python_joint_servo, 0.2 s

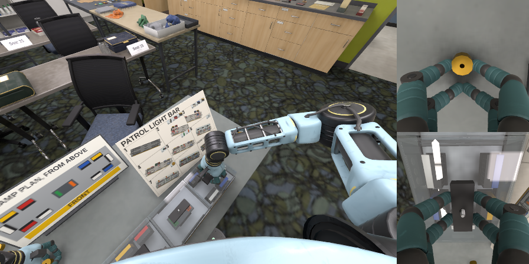R joints 77 38 -108 118 68 -73 46, 344 -95 946, 0 0 -100, 77 64 0, 24, tips 19 -21 130, 19 20 130, -19 20 130, -19 -20 130. L joints 38 107 -105 115 -112 25 44, 158 492 865, 0 0 -100, 91 41 0, 22, tips 19 18 130, 19 -20 131, -19 -6 126, -19 6 126. Torso joints 839. Base. Camera 126 -9 1531, 60 -9 -79, -15 -99 0
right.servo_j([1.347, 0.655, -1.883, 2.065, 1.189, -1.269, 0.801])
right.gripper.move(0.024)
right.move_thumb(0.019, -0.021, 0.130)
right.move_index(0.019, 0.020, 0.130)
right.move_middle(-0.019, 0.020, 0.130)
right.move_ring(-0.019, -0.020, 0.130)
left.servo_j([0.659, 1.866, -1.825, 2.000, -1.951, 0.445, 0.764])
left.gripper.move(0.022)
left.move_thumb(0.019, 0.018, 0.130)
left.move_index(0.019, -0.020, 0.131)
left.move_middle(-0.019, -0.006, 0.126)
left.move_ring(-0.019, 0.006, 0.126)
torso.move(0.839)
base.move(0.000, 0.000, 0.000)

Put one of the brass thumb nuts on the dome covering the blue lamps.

right.servo_j([1.346, 0.655, -1.883, 2.064, 1.190, -1.267, 0.799])
right.gripper.move(0.009)
right.move_thumb(0.019, -0.007, 0.125)
right.move_index(0.019, -0.001, 0.121)
right.move_middle(-0.019, -0.001, 0.121)
right.move_ring(-0.019, 0.001, 0.122)
left.servo_j([0.658, 1.865, -1.826, 1.999, -1.953, 0.443, 0.765])
left.gripper.move(0.008)
left.move_thumb(0.019, 0.003, 0.124)
left.move_index(0.019, 0.004, 0.120)
left.move_middle(-0.019, 0.004, 0.122)
left.move_ring(-0.019, -0.004, 0.122)
